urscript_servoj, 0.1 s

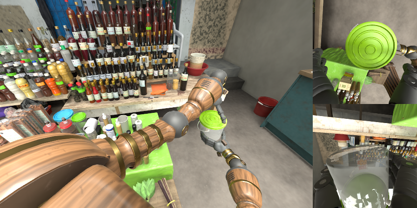R joints 36 -8 34 103 -46 143, 761 36 163, 65 76 0, -75 64 -15, 126, tips 0 -86 139, 23 59 147, 0 61 147, -23 63 147. L joints 69 -12 38 -1 -101 68, 760 80 323, 10 -8 -99, -54 -84 2, 126, tips 0 98 129, 23 -97 132, 0 -95 133, -23 -97 132. Torso joints 668. Camera 122 49 805, 66 44 -61, 56 -83 0
servoj([0.6214, -0.1454, 0.5930, 1.8041, -0.7957, 2.4917]) # right
rq_move(0) # right
set_thumb([0.000, -0.086, 0.139]) # right
set_index([0.023, 0.059, 0.147]) # right
set_middle([0.000, 0.061, 0.147]) # right
set_ring([-0.023, 0.063, 0.147]) # right
servoj([1.2018, -0.2146, 0.6618, -0.0153, -1.7614, 1.1916]) # left
rq_move(0) # left
set_thumb([0.000, 0.098, 0.129]) # left
set_index([0.023, -0.097, 0.132]) # left
set_middle([0.000, -0.095, 0.133]) # left
set_ring([-0.023, -0.097, 0.132]) # left
set_torso([0.668])

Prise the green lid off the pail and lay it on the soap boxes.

servoj([0.6110, -0.1471, 0.6134, 1.7939, -0.7946, 2.5030]) # right
rq_move(25) # right
set_thumb([0.000, -0.045, 0.152]) # right
set_index([0.023, 0.034, 0.148]) # right
set_middle([0.000, 0.035, 0.149]) # right
set_ring([-0.023, 0.037, 0.149]) # right
servoj([1.1889, -0.2149, 0.6898, -0.0181, -1.7750, 1.1910]) # left
set_thumb([0.000, 0.097, 0.129]) # left
set_middle([0.000, -0.097, 0.132]) # left
